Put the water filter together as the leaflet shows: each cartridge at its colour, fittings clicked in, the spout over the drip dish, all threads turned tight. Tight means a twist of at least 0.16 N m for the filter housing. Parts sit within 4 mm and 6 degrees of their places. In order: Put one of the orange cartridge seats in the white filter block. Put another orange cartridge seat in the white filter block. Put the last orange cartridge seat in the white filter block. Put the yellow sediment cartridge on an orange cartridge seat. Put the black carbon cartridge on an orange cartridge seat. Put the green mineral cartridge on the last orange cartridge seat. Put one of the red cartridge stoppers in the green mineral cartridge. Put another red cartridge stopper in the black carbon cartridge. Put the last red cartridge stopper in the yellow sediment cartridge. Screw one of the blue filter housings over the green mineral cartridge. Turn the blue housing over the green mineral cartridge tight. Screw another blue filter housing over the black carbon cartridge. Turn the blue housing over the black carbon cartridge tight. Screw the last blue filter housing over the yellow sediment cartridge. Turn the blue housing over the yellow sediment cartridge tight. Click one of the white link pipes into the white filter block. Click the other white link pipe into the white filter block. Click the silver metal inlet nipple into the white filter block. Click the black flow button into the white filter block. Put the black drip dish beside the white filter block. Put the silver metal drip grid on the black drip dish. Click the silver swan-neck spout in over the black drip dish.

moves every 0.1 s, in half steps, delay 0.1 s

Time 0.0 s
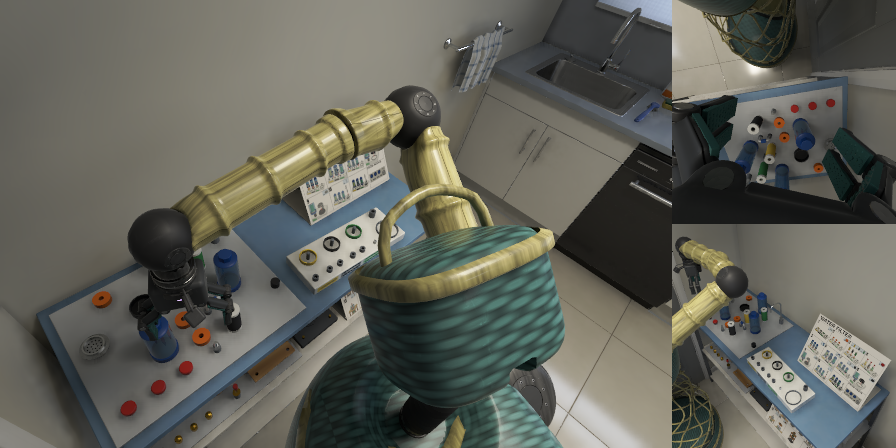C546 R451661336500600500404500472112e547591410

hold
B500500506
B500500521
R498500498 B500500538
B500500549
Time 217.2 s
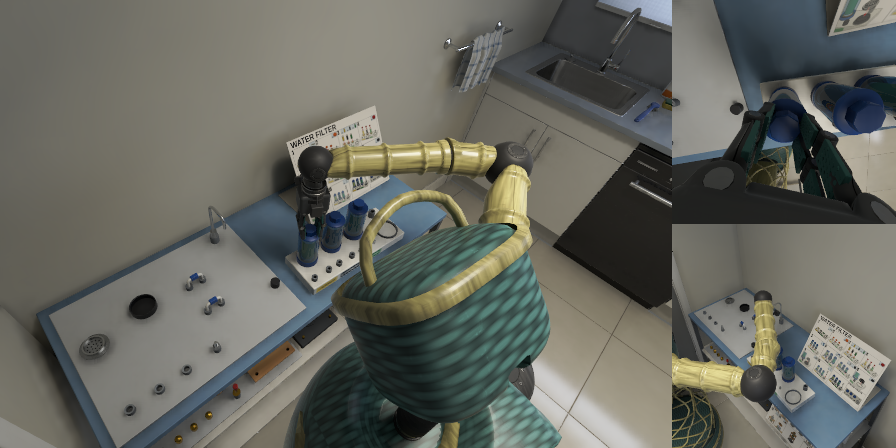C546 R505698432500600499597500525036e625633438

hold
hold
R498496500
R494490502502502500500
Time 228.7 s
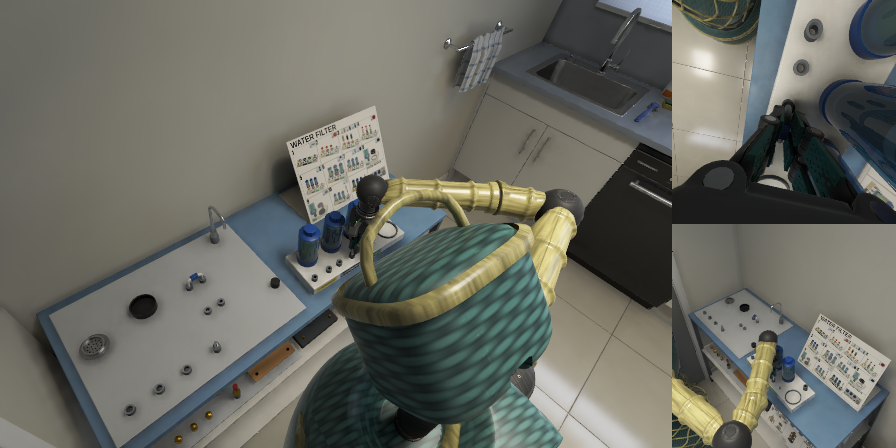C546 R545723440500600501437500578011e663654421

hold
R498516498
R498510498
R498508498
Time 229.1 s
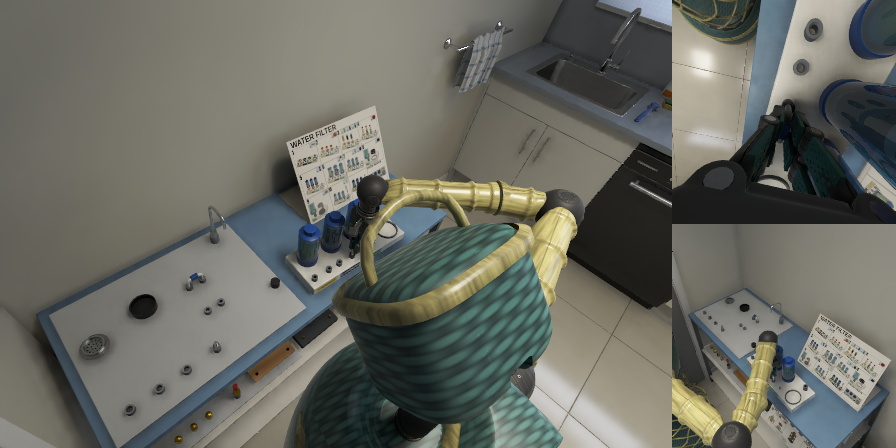C546 R545723440500600501437499578011e664654421

hold
hold
R498502498
R498498498
R498496498
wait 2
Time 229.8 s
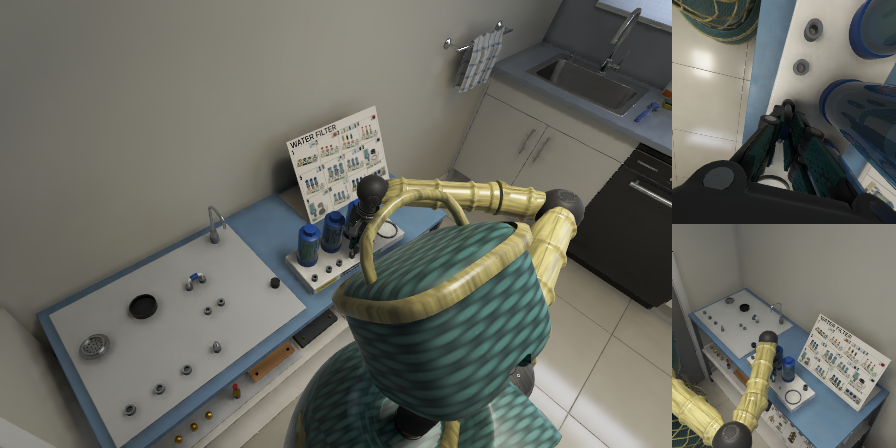C546 R545723440500600501437499578011e664654421

R498498498
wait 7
R500500498500500500517
hold
hold
R498498500
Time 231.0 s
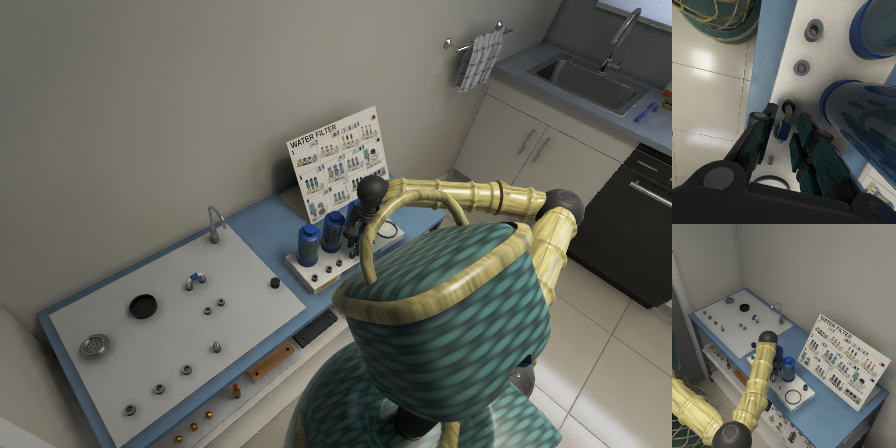C546 R545723440500600500437499578028e664654421

R498496500
R498482500
R498466498
R496448492
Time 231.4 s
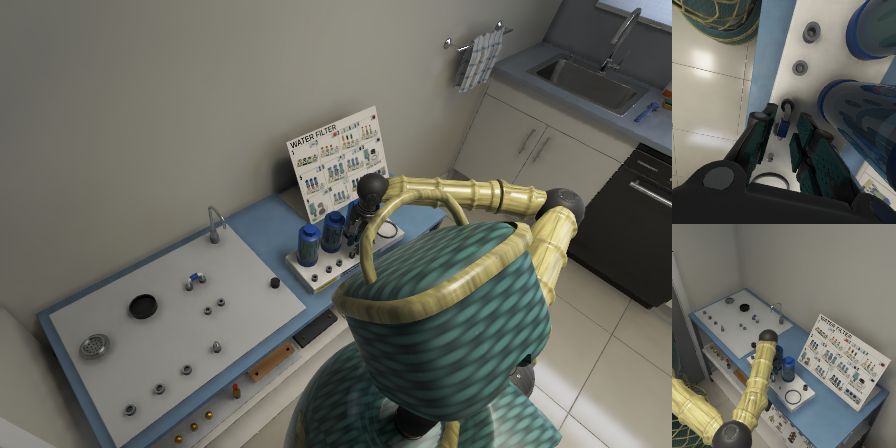C546 R544721440500600501437499578028e664653421

R488438484498500498500
R475432467
R459436447
R450456431500498500500e457482527
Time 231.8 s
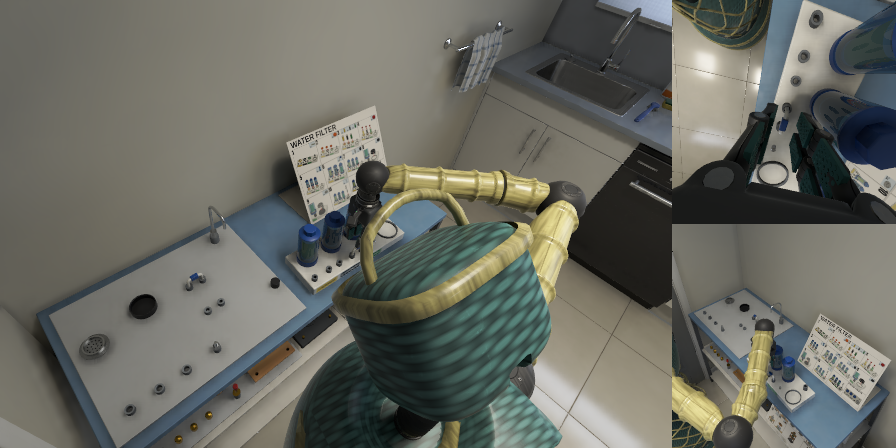C546 R541707435500600500437500578028e662648422

R442478422e449486533
R438496420e433488538
R432504424
R422508434500498500500
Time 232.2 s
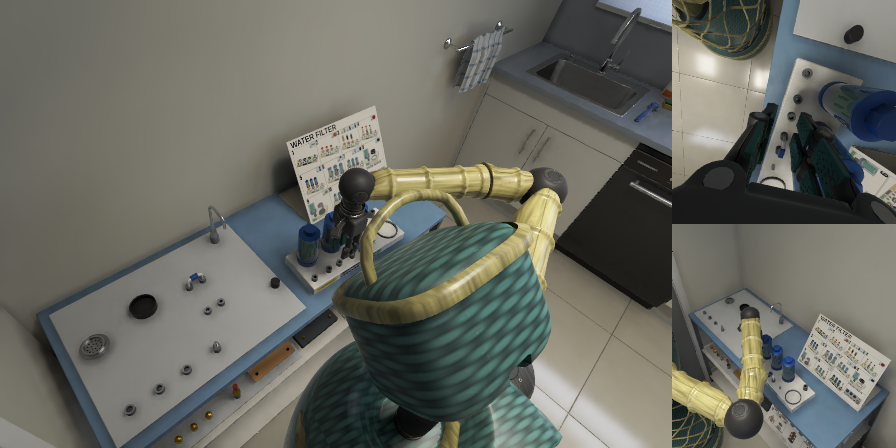C546 R528703418500600500436500577028e650644429

R413508448
R407508460498498500500e393496543
R403508467
R401508477
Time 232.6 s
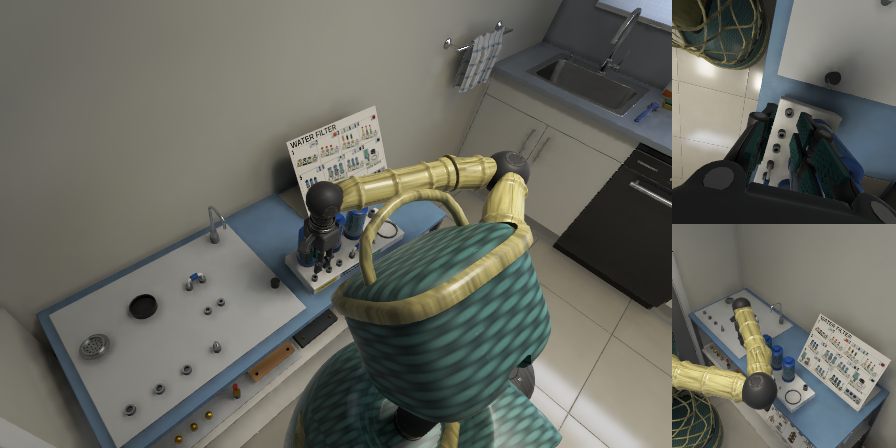C546 R509704407501600500435501576028e627641439

R398508483500498502500
R396508491e391504519
R396510497500498502500e398508515
R398510501e402506509
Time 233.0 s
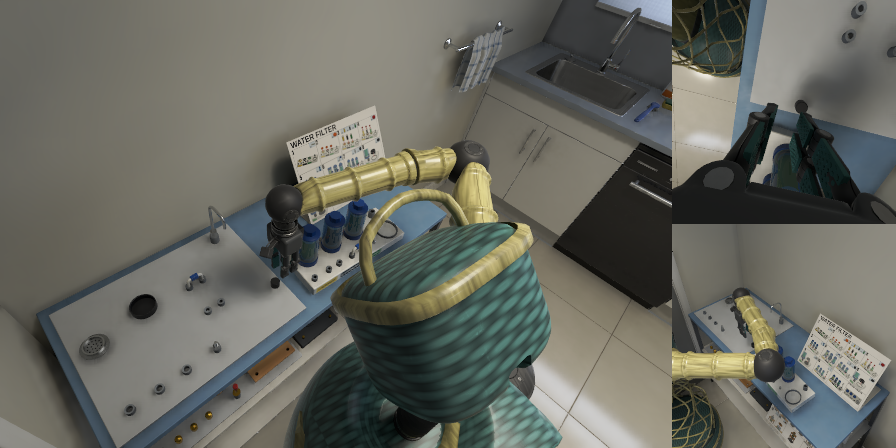C546 R486706404501600500435501576028e602640444

R398508503e400504503
R396508505500498502500e402506499
R396508507e404506495
R398510507e406508492
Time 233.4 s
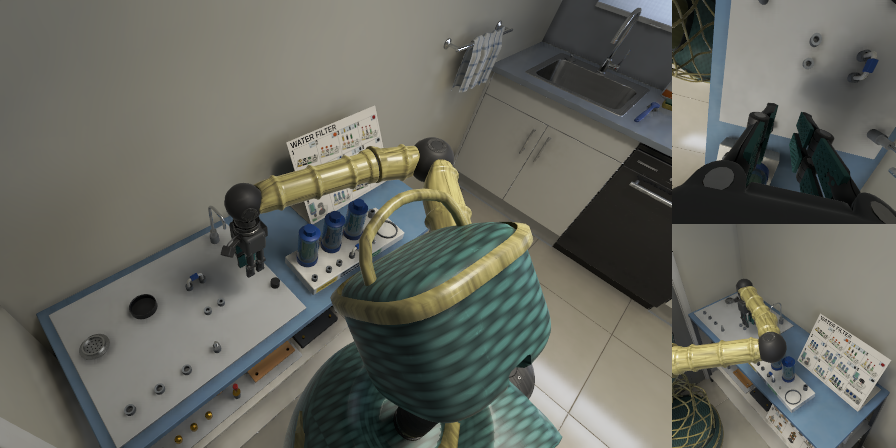C546 R463708404501600499434501575028e579641445

R398512507502498502500e410510490
R398516509
R402518509
R412522508
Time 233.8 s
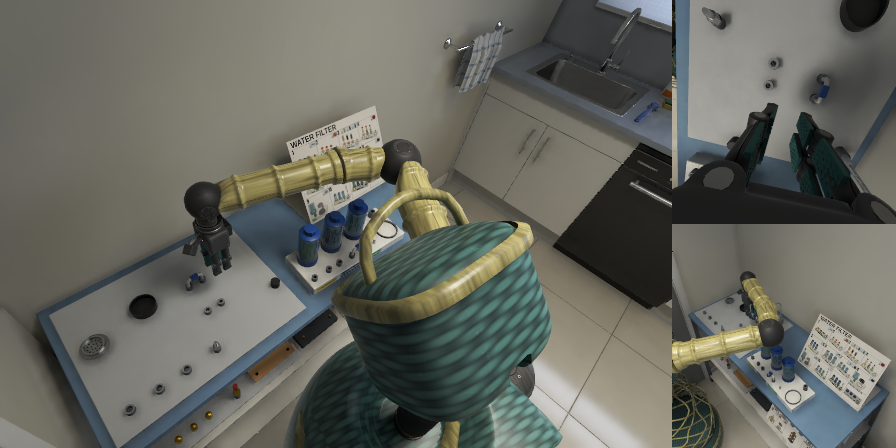C546 R441711405501600500433501574028e558642443

R426522506500498502500
R446522507
R464522505
R482518504
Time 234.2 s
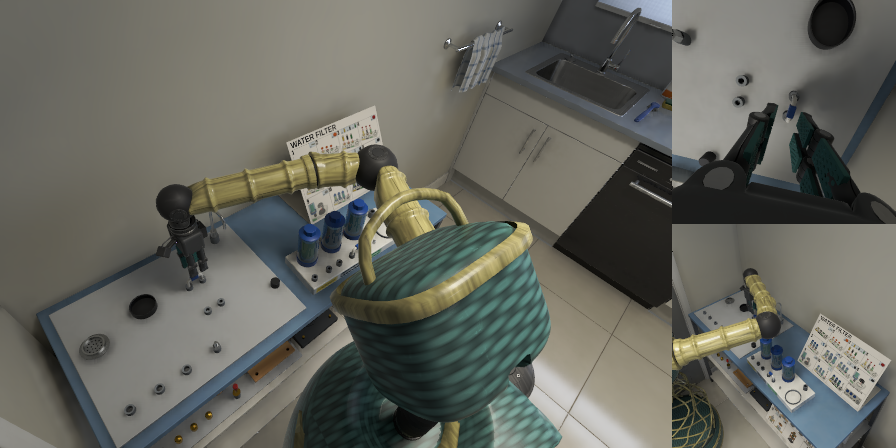C546 R427716406501600499432501574028e543645439

R492514504
R496510502
R498506500
hold
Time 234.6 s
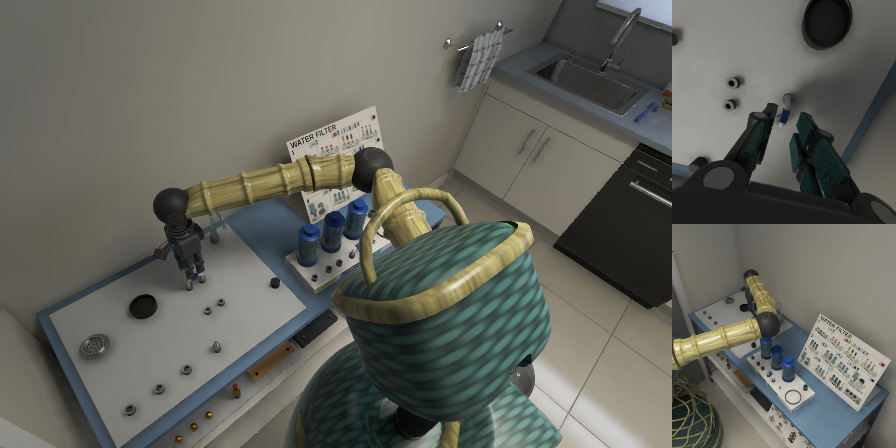C546 R425719407500600500432500574028e541647438

hold
hold
R500502500
R500510500e498510500
R500520500e502520502
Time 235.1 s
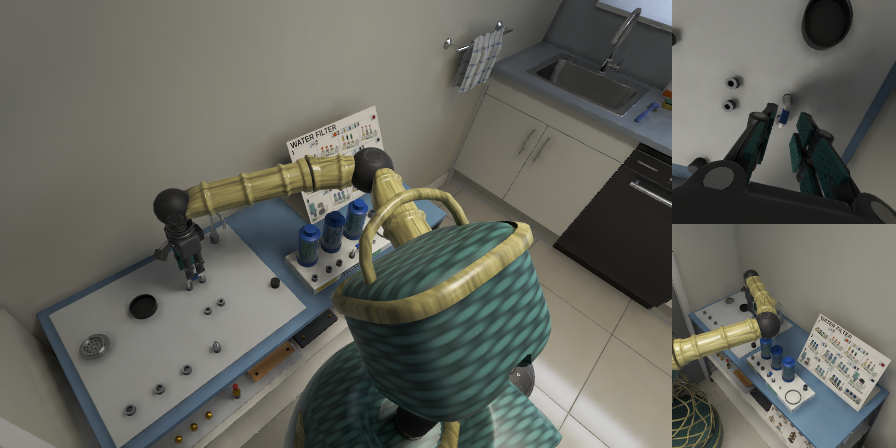C546 R425719407500600500432500574028e541647438

R500526502
R498526502
R498526500
R500526500
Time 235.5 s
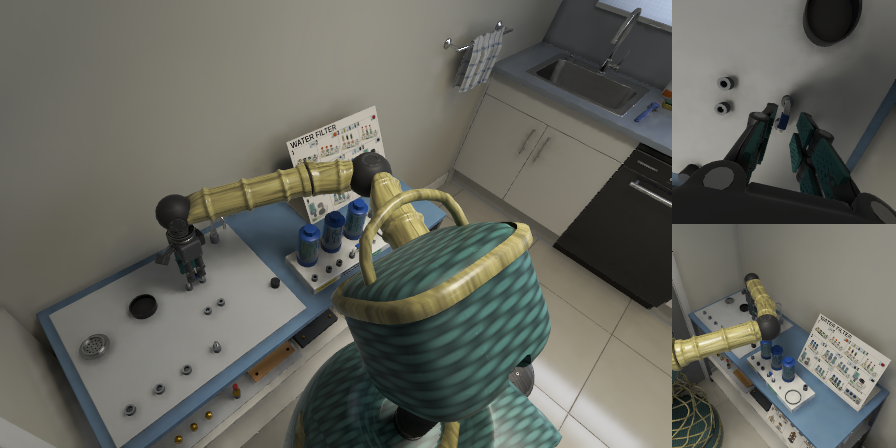C546 R425725407500600500432500574028e540651438

R502524500
R500518500
R500510500
R500506500
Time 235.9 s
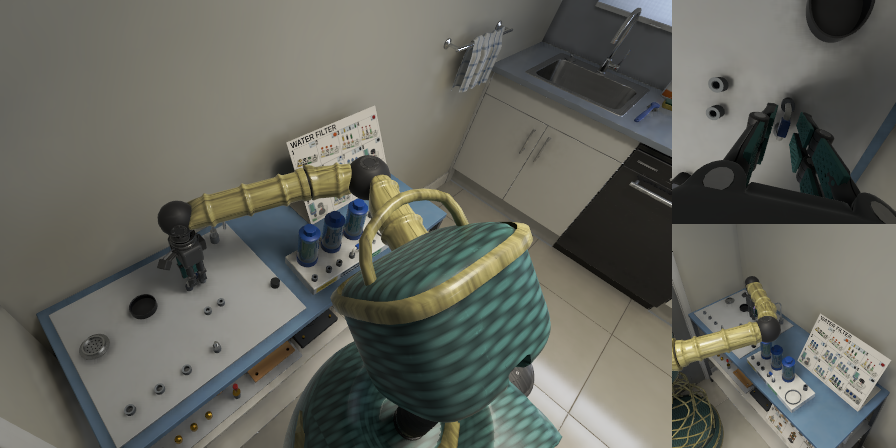C546 R425730407500600500432500574028e540654438

R500504500
hold
R500500500500500500472
hold
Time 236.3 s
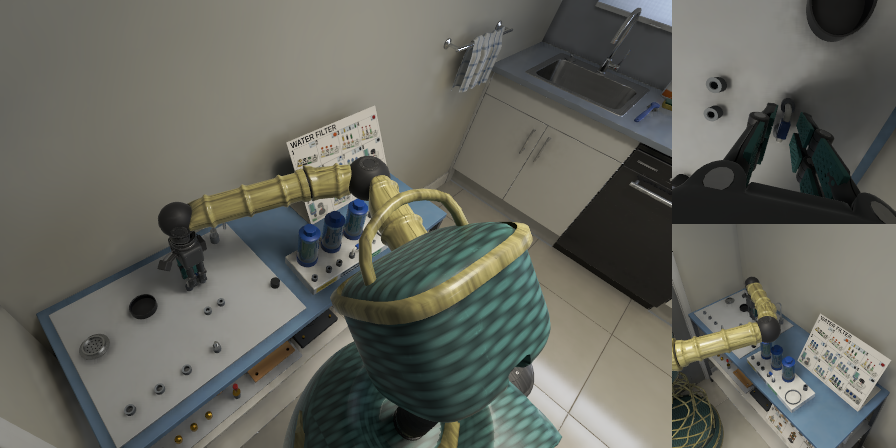C546 R425730407500600500432500574028e540654438

hold
hold
hold
hold
R500484498
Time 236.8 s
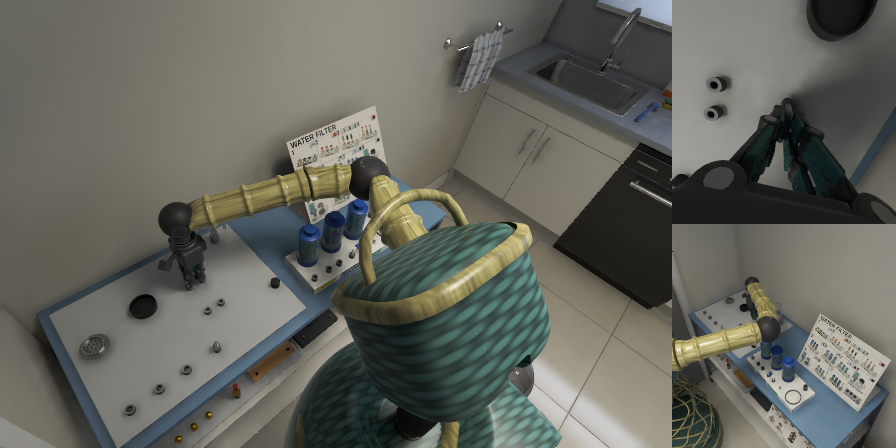C546 R425730407500600500432500574011e540654438

R500468498
R508450498
R518438494
R542434489
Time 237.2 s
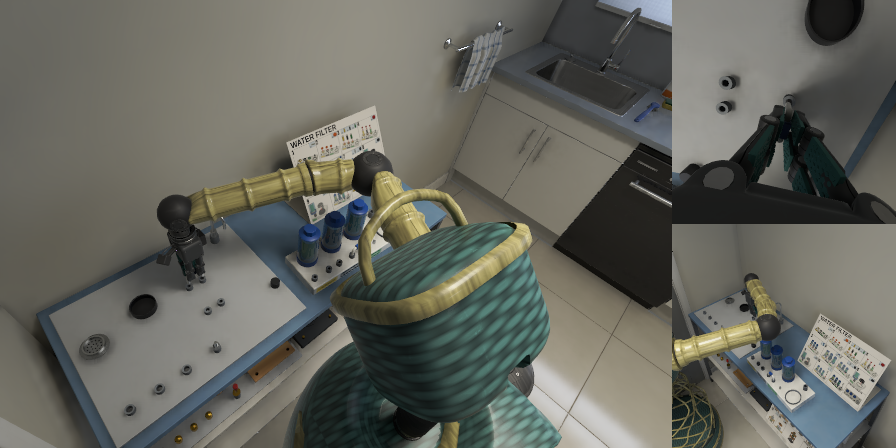C546 R426722407500600500432500574011e541650439

R568438486500502500500e560466516
R587452480e574474518
R597466479500502498500e582480518
R601482479
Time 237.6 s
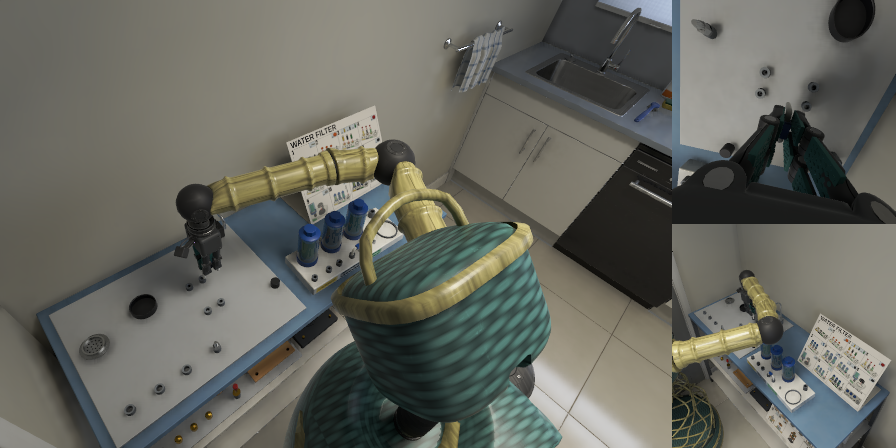C546 R442710403499600500433499574011e554642442

R601490479498502498500
R603498479498502498500
R603502479e588500508
R603504481500502498500e592504506
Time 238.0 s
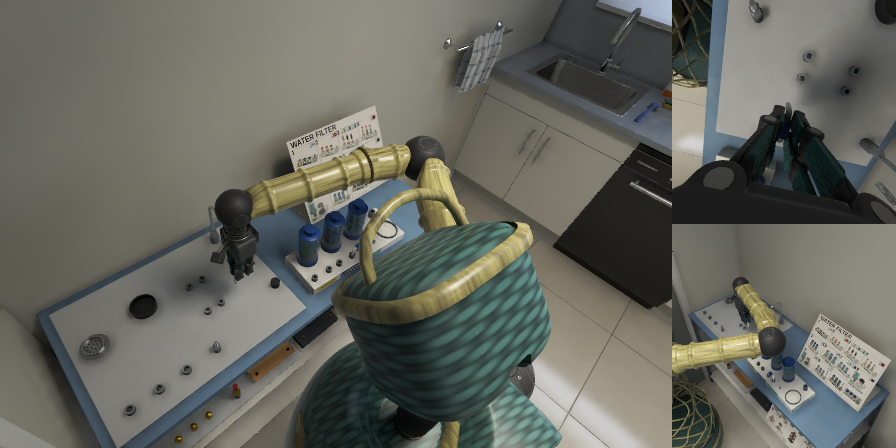C546 R464708399499600500434499575011e573640445

R604504485e594504502
R606502493498502498500e598504497
R604504501e604506493
R604504511498502498500e610508487
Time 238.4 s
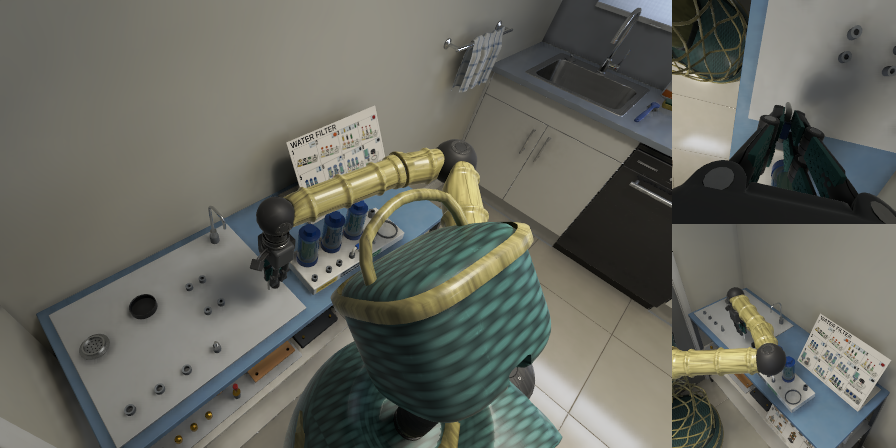C546 R487709396499600500435499576011e594640445

R601502523e617510481
R595502541500502498500e617512475
R585504554500502498500
R574506568500502498500
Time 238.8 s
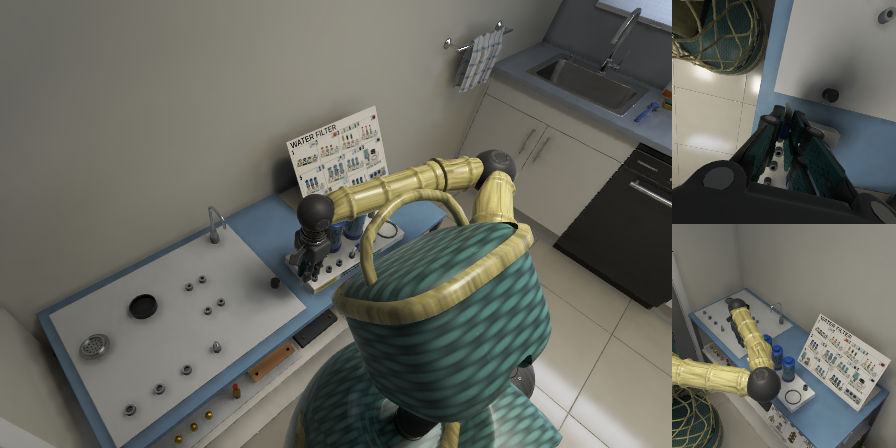C546 R508709403499600500436499577011e620643441

R564506576500502498500
R552510573500502498500e573514472
R542514563e557516477
R533518547e534518485
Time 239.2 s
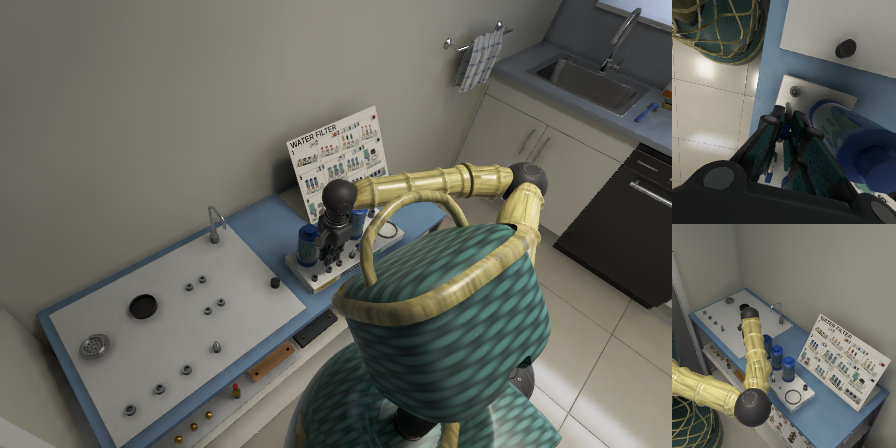C546 R521711419500600499437500578011e640645434

R521518531
R512520516
R504516508
R500508502
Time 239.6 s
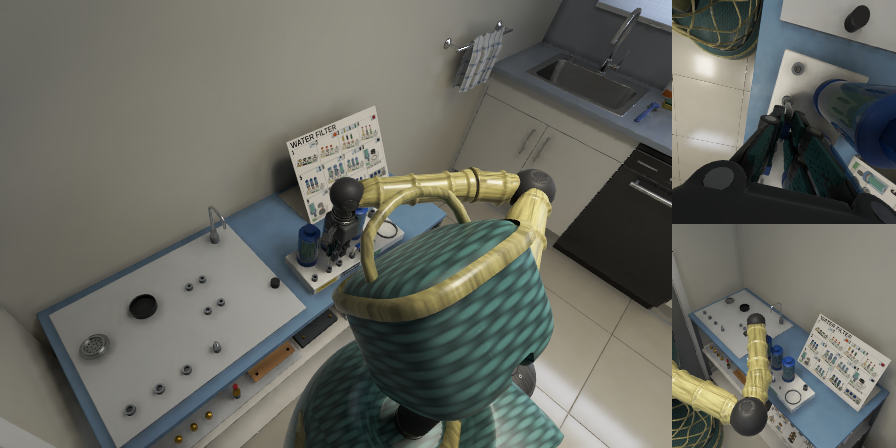C546 R526715425500600500437500578011e646648432

R500504500
hold
hold
hold
R500508498500502500500
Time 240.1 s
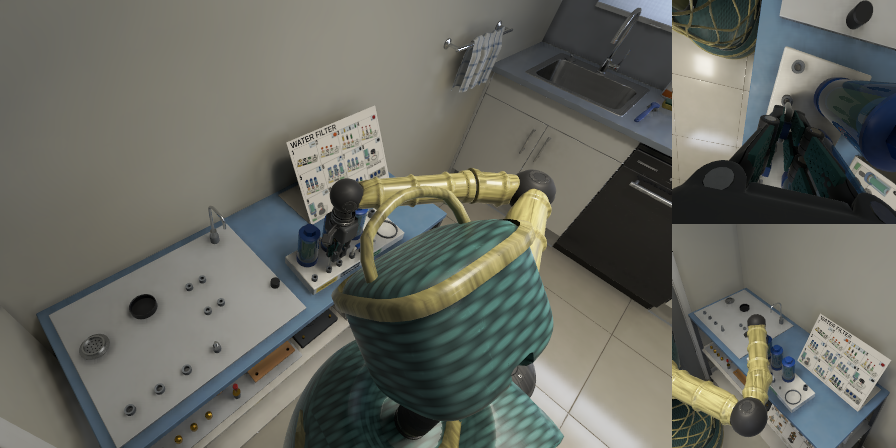C546 R526716426500600500437500578011e646649432

R502516498
R502522498
R500522498
R498518498
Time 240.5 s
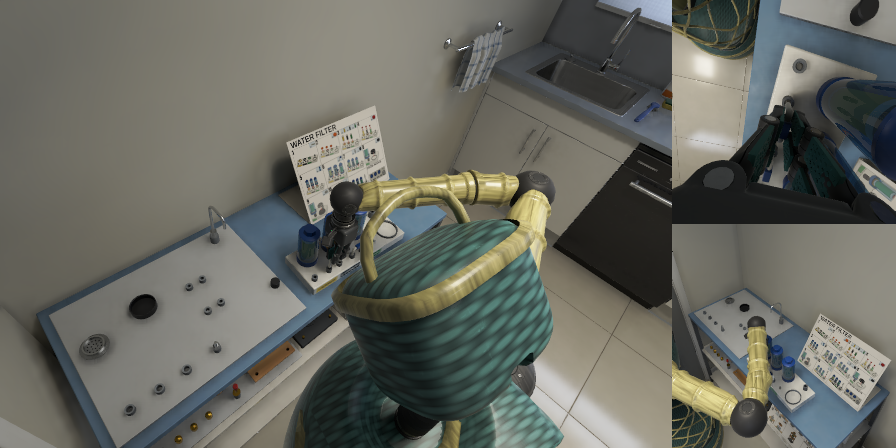C546 R526719425500600500438500578011e646650432

R498510500
R500504500
hold
hold
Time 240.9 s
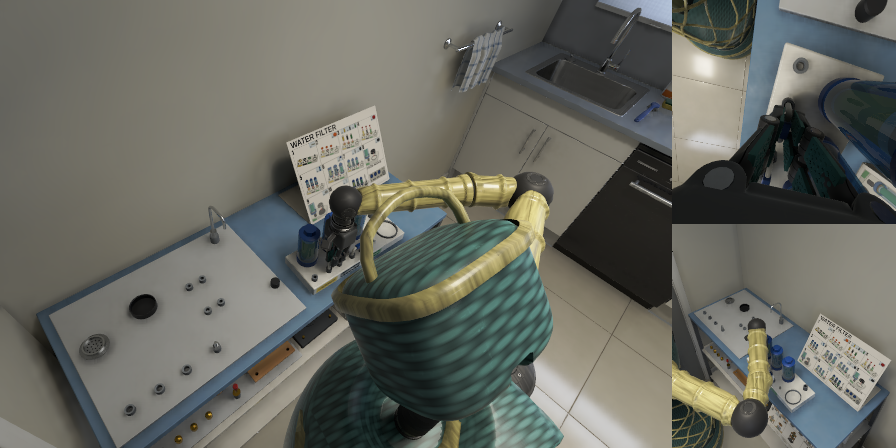C546 R526722425500600500438500578011e646651432

hold
R500506500
R500512500
R498512500
R498512500
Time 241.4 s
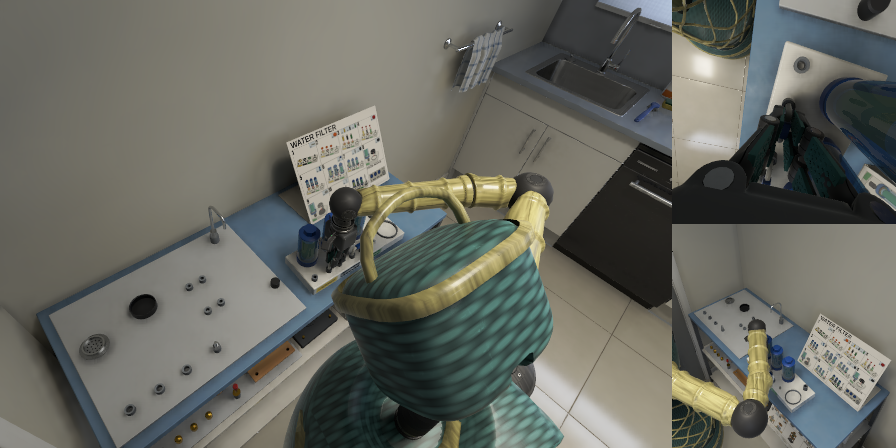C546 R526723425500600500438500578011e646651432

R500518500
R500522500
R500522500
hold
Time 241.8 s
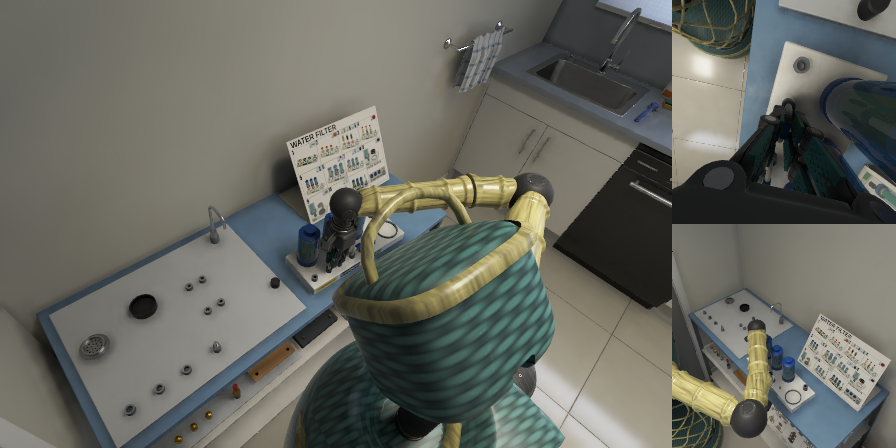C546 R526724425500600500438500578011e646651432

R500516500
R500510500
R500508500
hold
hold
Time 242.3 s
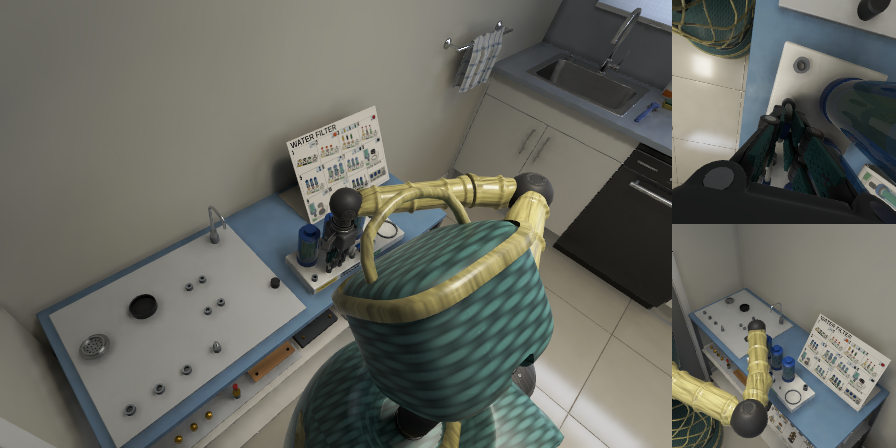C546 R526724425500600500438500578011e646651432

R500502500
R500498500
R500496500
hold
hold
R500500500
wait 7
R500500500500500500517
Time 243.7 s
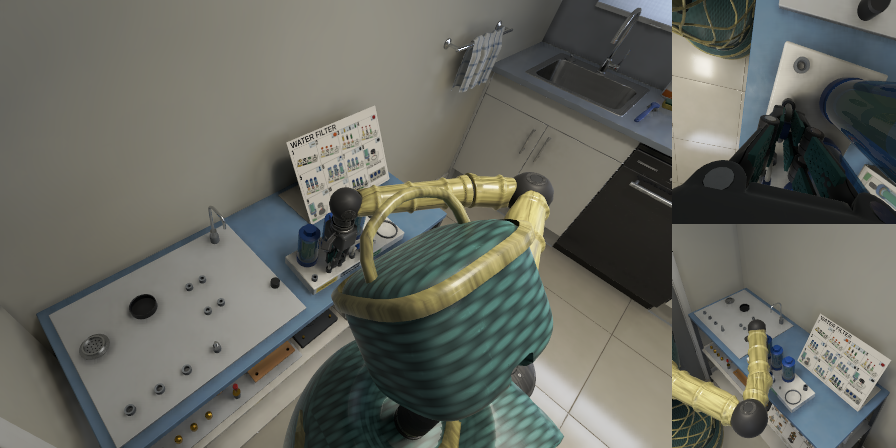C546 R526724425500600500438500578011e646651432

hold
hold
hold
R498496498
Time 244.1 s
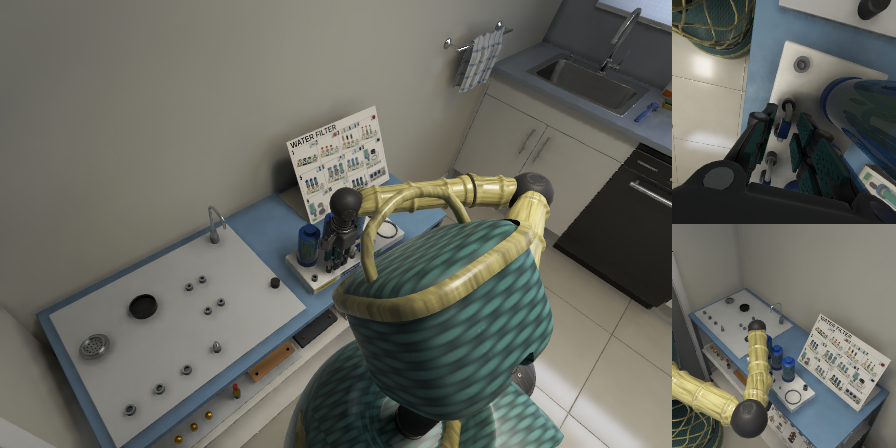C546 R526724426500600500438500578028e646651432

R498482498
R498466496
R494452486500496500500
R489446472500490500500
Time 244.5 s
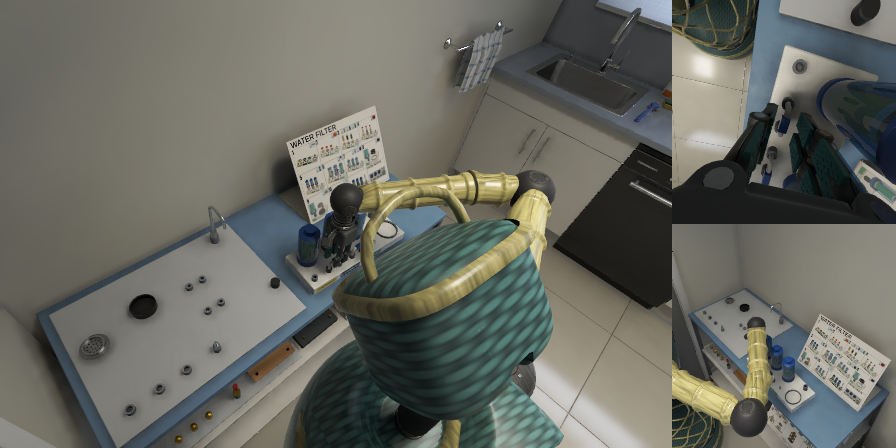C546 R526718425500600500437500578028e646649432

R477452445500480498500
R464468421500472498500e451482523
R456486411500468500500e435490526
R450498413500468500500e425494532
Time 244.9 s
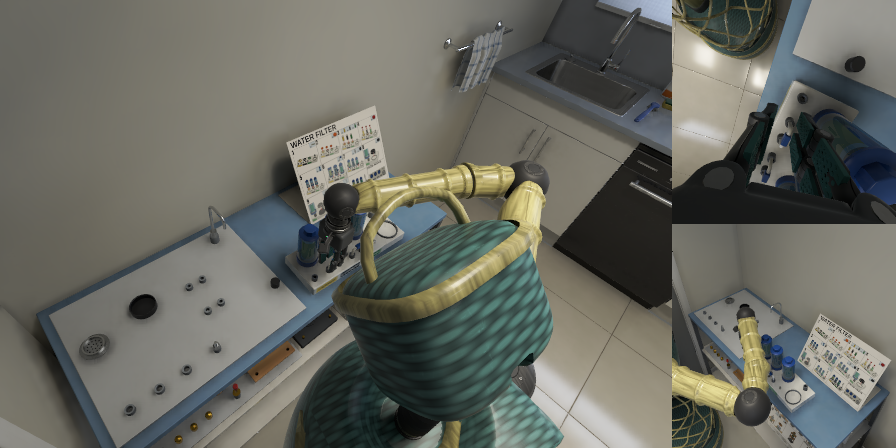C546 R520709411500600501425500566028e640644434

R440502418498468500500e403490533
R432504424498468500500e395494533
R426506430498470500500e387496529
R422504436500470500503e379494525
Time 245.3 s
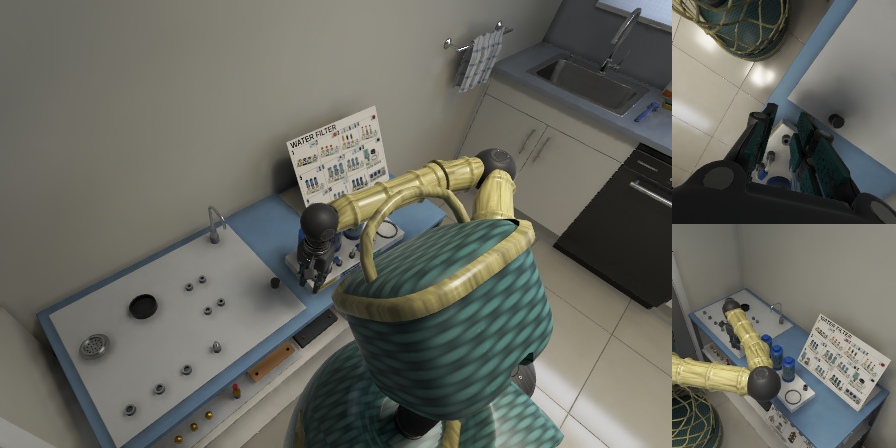C546 R507710394500600500411500546028e620642441

R416504440500468500500e377496521
R414504442498468500500e378498513
R413504446498470502500e382502505
R411502450500470502500e382502499
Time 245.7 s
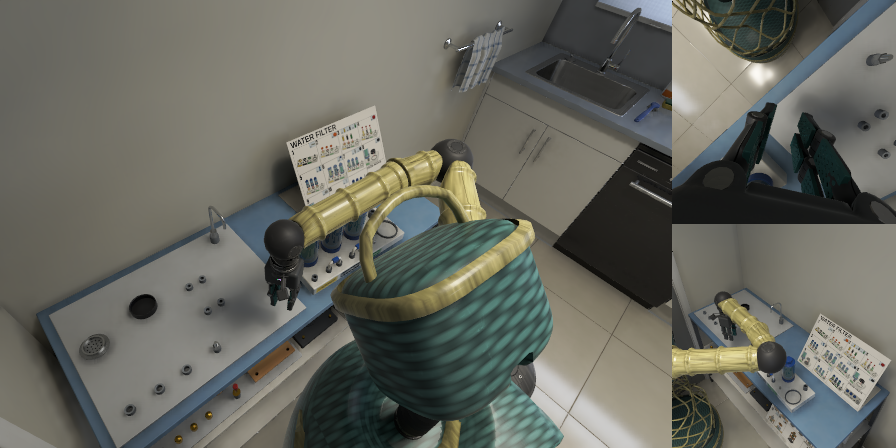C546 R488711380501600500403501524031e592640445

R411504450500468502500e384502493
R409506450500468500500e384506489
R411510452500470500500e390510485
R413512452500470502500e397508479
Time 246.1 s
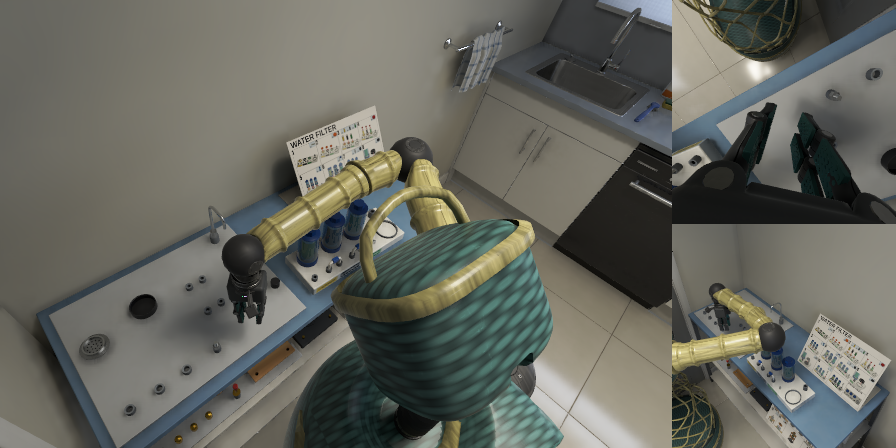C546 R468712369501600500400501500031e565641444

R423516458500472502500e413514480
R437518464500478502500
R455520475498484502500
R468522483500490502500
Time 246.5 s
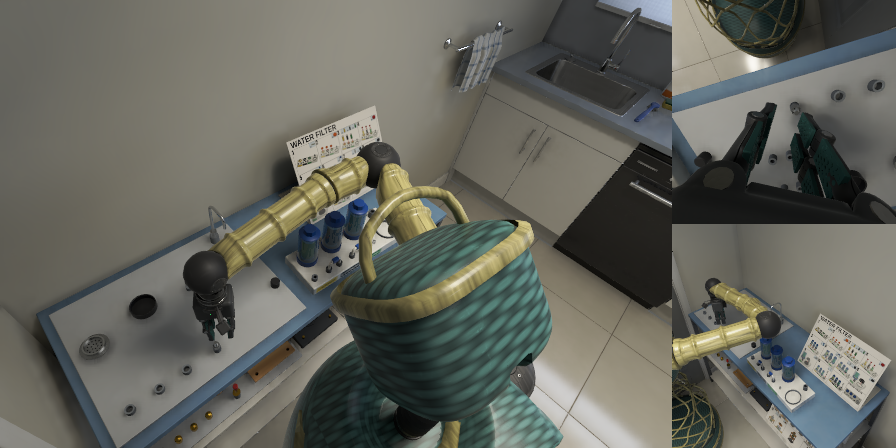C546 R453716360501600500402501481031e544643439

R484520492
R492514496
R498508500
R500504500
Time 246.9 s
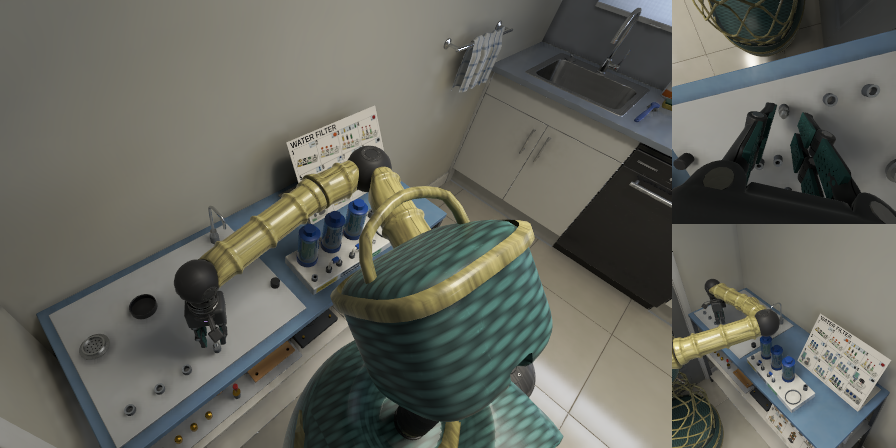C546 R449719358500600500402500478031e539646437

hold
hold
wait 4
R502500502
hold
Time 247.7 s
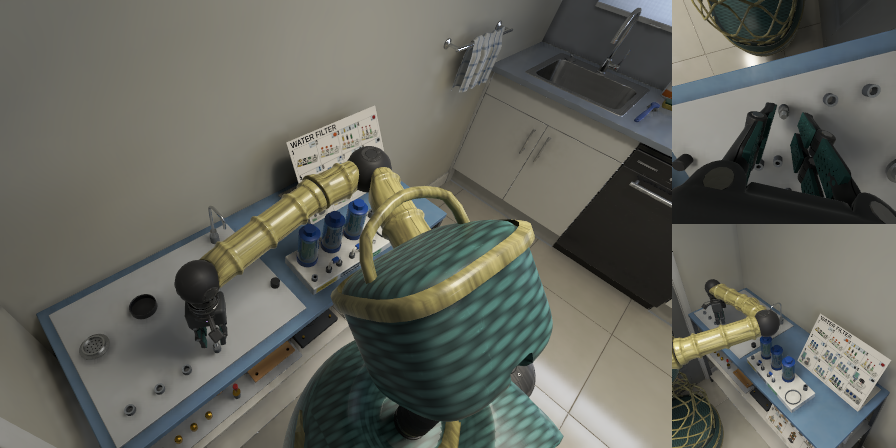C546 R449720358500600500402500478031e539646437

R500500500
hold
R500502500
R500512500
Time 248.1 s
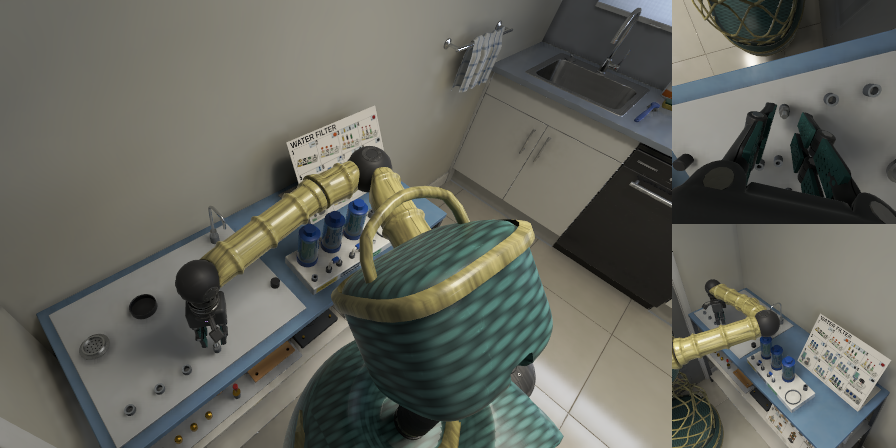C546 R449720358500600500402500478031e539646437

R500522500
R500526500
R500526500
R500532500e500524502
